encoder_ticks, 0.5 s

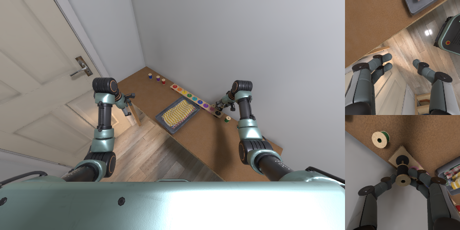R joints 30 15 74 16 -91 -100, 619 -346 98, 23 2 -97, -10 99 0, 23, tips 0 -21 145, 12 20 147, -12 19 146. L joints 21 8 103 13 -111 18, 544 263 173, 22 -6 -97, -95 -25 -20, 44, tips 0 31 146, 12 -30 146, -12 -30 147. Torso joints 763. Base. Head 0 56. Camera 125 0 732, 56 0 -83, 0 -100 0
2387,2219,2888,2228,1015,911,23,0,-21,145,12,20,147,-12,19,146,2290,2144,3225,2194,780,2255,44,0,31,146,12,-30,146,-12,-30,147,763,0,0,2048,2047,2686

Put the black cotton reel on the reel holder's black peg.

2386,2219,2877,2228,1027,908,8,0,-14,143,12,13,145,-12,14,144,2290,2144,3225,2194,780,2255,44,0,32,146,12,-30,146,-12,-30,147,763,0,0,2048,2047,2686
